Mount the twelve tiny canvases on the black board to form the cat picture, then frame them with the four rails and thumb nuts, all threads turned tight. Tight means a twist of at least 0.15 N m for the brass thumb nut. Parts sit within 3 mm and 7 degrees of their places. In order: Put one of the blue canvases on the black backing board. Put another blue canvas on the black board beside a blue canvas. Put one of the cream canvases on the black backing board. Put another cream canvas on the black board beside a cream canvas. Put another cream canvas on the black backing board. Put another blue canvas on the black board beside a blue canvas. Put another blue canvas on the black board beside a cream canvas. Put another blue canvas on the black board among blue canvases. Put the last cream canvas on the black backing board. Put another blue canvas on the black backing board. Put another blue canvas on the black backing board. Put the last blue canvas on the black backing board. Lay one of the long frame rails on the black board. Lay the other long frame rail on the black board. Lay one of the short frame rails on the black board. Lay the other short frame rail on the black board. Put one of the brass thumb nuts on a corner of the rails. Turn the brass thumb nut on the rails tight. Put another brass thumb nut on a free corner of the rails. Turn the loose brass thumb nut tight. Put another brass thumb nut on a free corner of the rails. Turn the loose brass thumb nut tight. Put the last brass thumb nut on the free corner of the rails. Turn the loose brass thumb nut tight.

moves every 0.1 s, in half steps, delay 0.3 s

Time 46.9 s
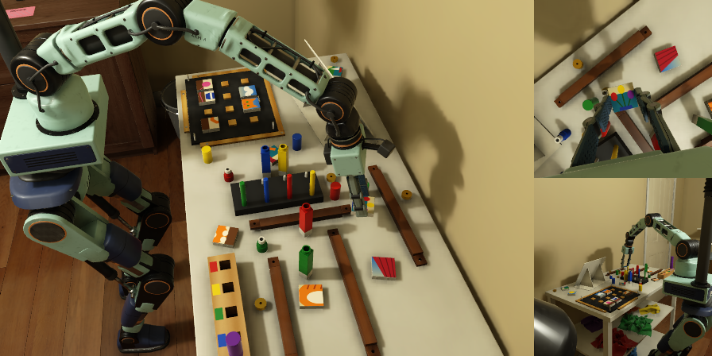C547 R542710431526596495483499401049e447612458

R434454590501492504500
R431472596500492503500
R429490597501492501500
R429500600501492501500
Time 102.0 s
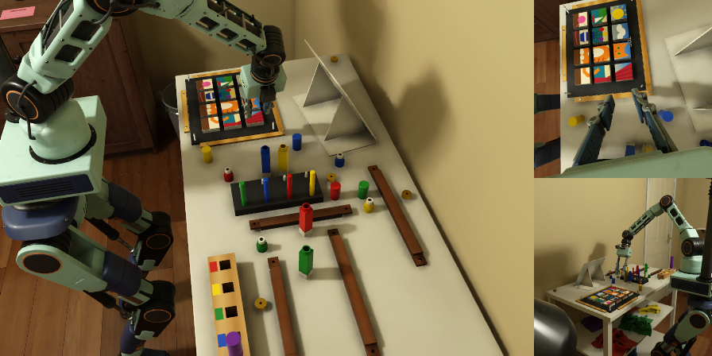C547 R485703498490591540597500524038e433586439

R554482391487600507500
R555488390488602508500
R554494388488602511500
R553498387490602512500
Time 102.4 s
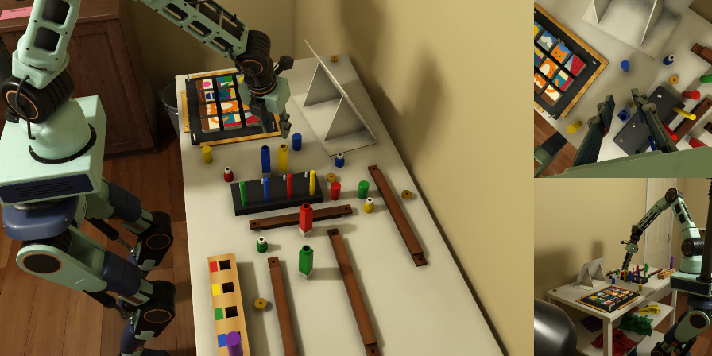C547 R497698473515595528586501450038e421576441

R553500387493602513500
R554500385497604514500
R553502390500602514500
R550514392501600513500
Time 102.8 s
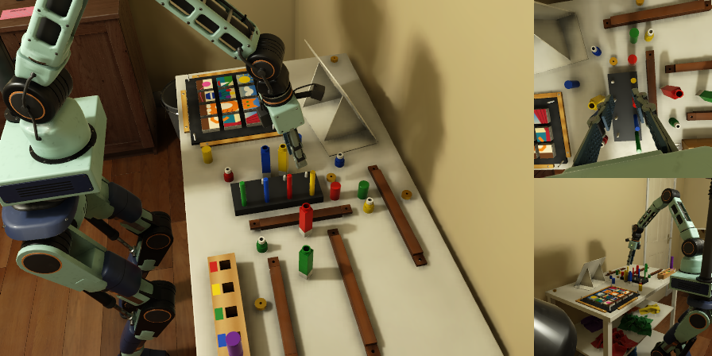C547 R509697448520598506525501403038e422576449

R550530395503598511500
R550542395505596509500
R548548397507594507500
R542544408508586506500
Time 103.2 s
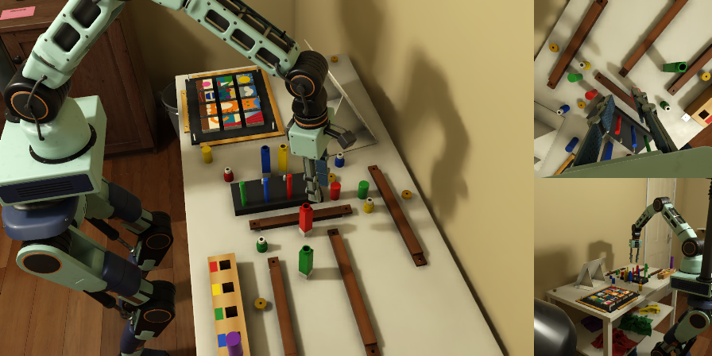C547 R520698424509599495450501413038e436587451

R539540422507574502500
R527534450504548499500
R513528473501526499500
R507514490500510497500
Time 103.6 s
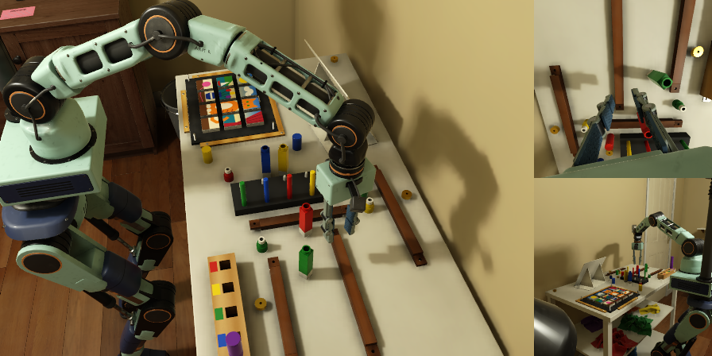C547 R530708403499600498407499464038e452610441

R503504497
hold
hold
hold
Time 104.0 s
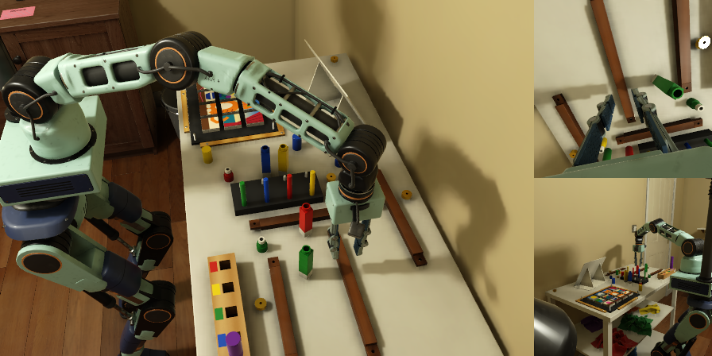C547 R532713397500600500402500481038e456622435

hold
R500512497
R502526493
R503542492
R503548492
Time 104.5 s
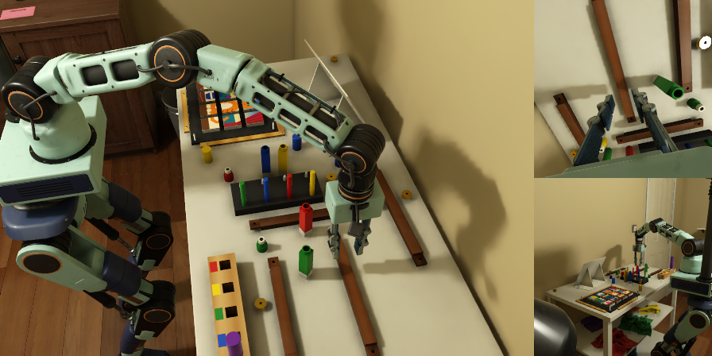C547 R532713397500600500402500481038e456621435

R500542494
R500530497
R500516500
hold
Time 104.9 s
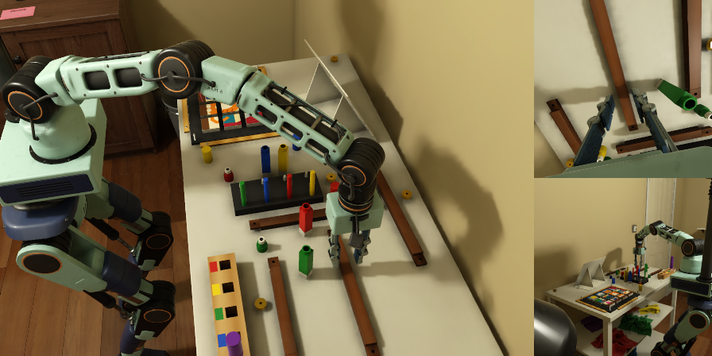C547 R533721396500600500402500481038e457627433

R500502500
R500500500500500500473
hold
R500500500
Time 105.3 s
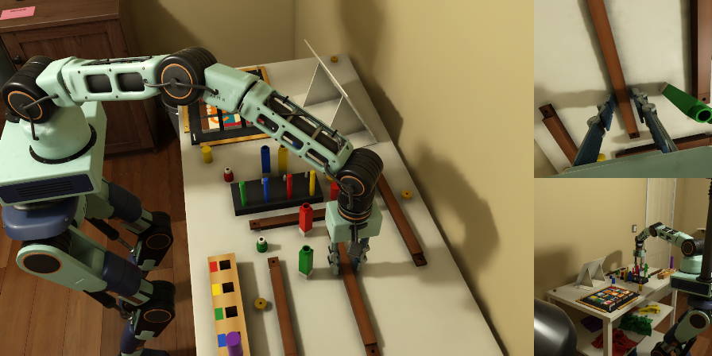C547 R533725396500600500402500481038e458629433

hold
hold
hold
hold
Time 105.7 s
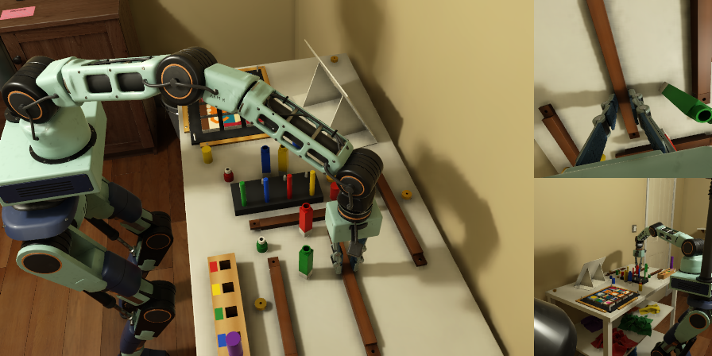C547 R533725396500600500402500481024e458629433

hold
R500480500
R499456501
R494430508500494500500
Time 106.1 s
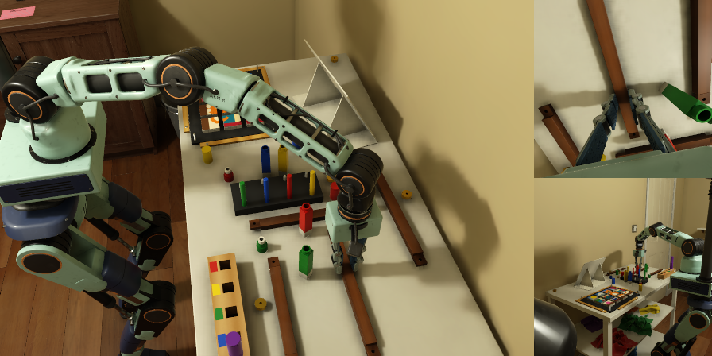C547 R533725396500600500402500481023e458629433

R487414518499488501500
R484392524499484501500
R476386533500478500500
R457420560501460501500
